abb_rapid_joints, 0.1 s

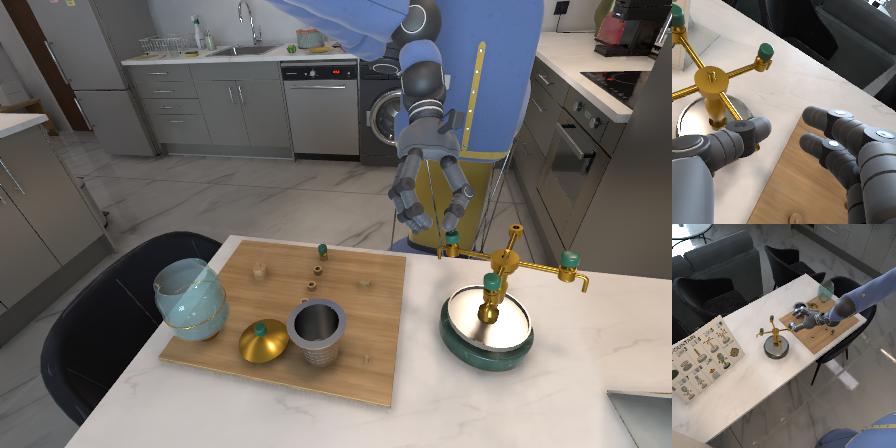R joints 121 25 -113 123 -54 -30 -127, 793 55 1014, 72 28 -64, 55 -80 26, 29, tips 0 -24 175, 15 28 178, -15 28 178. Torso joints 546. Base. Camera 1258 102 1343, -72 -36 -59, -40 92 -7
MoveAbsJ [121.4,25.0,-112.8,122.7,-53.7,-29.5,-127.1], vmax, fine, tool0;
g_MoveTo 29.3;
Set_thumb [0.0,-24.2,174.9];
Set_index [15.2,27.6,177.9];
Set_middle [-15.2,27.5,178.1];
Set_torso [546.0];
Set_base [0.0,0.0,0.0];

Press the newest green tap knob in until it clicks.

MoveAbsJ [122.4,24.8,-112.2,122.4,-54.9,-27.9,-127.0], vmax, fine, tool0;
g_MoveTo 59.3;
Set_thumb [0.0,-52.3,178.9];
Set_index [15.2,30.2,177.9];
Set_middle [-15.2,30.1,178.1];
